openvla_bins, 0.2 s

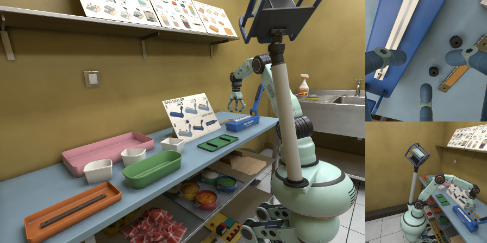R 406 -80 1425, 7 97 25, -64 -15 75, 55, tips 0 -36 137, 30 18 137, -30 18 137. Base. Camera 435, -7 -96 -25

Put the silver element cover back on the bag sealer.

111 127 158 127 127 128 99 128 128 128 128 128 128 128 128 128 128 128 128
